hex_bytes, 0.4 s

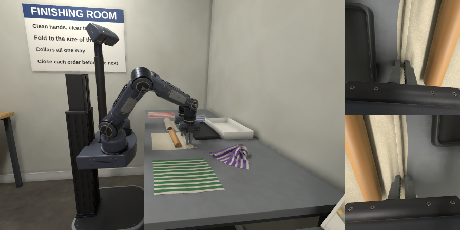R 100 388 996, 0 100 0, 99 0 15, 8. L 76 388 1154, 0 100 0, -99 0 -15, 7. Base. Camera 401, 0 22 97, 100 -1 0

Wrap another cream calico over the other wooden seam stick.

7FD7F97E7800800800EE08028027ED800800800EE3800800800
